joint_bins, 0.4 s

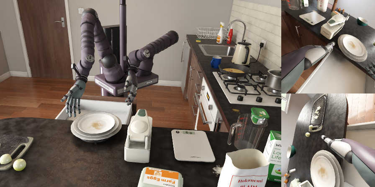R joints 8 0 -35 119 46 -10 62, 468 -622 269, 96 -16 -23, -28 -68 -68, 15, tips 77 100 97, 31 125 135, 6 134 144, -20 125 137, -45 106 117. L joints -16 61 50 84 101 -42 -62, 451 -373 247, -22 -72 -66, -93 -4 36, 15, tips 77 -100 97, 31 -125 135, 6 -133 143, -20 -126 137, -45 -106 117. Torso joints 500. Camera 1437 -1047 816, -69 58 -43, 64 77 3

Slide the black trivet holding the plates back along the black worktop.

121 123 134 145 135 100 155 32 128 128 128 128 128 128 128 128 128 128 128 128 128 128 128 147 118 137 158 132 133 100 32 128 128 128 128 128 128 128 128 128 128 128 128 128 128 128 128
